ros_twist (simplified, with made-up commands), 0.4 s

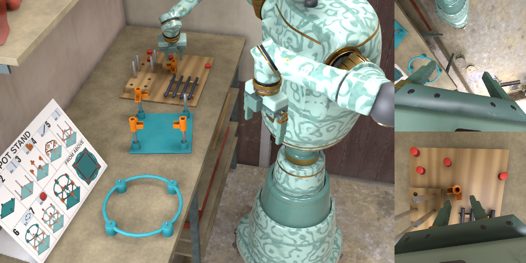R 281 -573 96, -11 -29 -95, -94 33 1, 44. L 313 252 379, 0 0 -100, -23 97 0, 110. Base. Camera 807 1109 1228, -26 -71 -66, -93 37 -4

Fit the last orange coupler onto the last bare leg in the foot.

right_twist: {linear: {x: -0.018, y: -0.060, z: -0.024}, angular: {x: -0.06, y: -0.01, z: -0.17}}
right_gripper: {position: 0.044}
left_twist: {linear: {x: 0.000, y: 0.000, z: 0.000}, angular: {x: 0.00, y: 0.00, z: 0.00}}
left_gripper: {position: 0.110}
cmd_vel: {linear: {x: 0.000, y: 0.000}, angular: {z: 0.000}}
